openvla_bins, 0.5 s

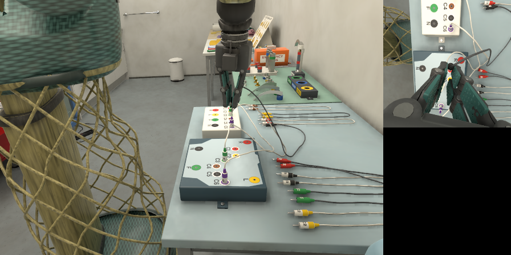R 108 -79 693, 5 84 54, 94 15 -32, 11. Base. Camera 424, -7 -90 -43

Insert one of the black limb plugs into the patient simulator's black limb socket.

77 181 130 162 98 90 0 128 128 128
